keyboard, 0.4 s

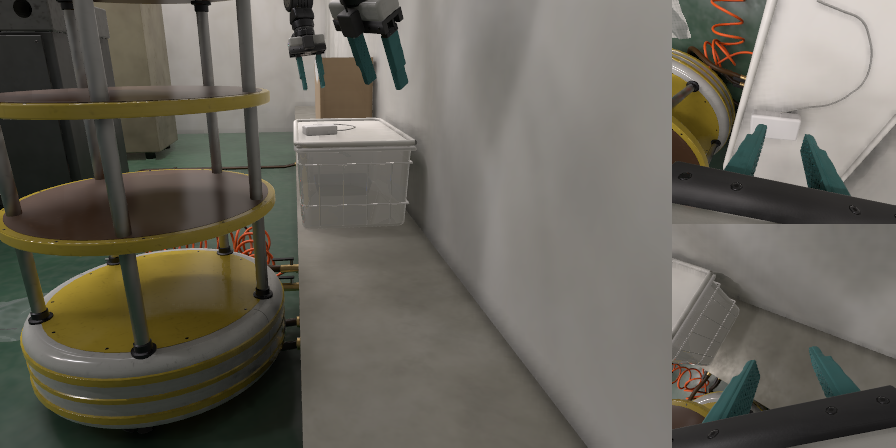R 85 26 838, 33 85 41, 67 9 -73, 63. L -70 64 1483, 17 95 -26, 97 -11 23, 44. Camera 450, 0 33 94, 100 1 0

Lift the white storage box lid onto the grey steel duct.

R> d9 f35 w102 i4 e7 j4 x7 L> a33 f33 w87 i16 e3 j6 x5
